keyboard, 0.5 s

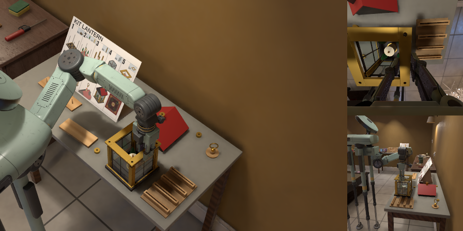R 3 1324 968, 0 100 0, 72 0 -69, 25. Base. Camera 1504, 6 75 65, 100 -8 0

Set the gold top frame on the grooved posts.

> f12 x11
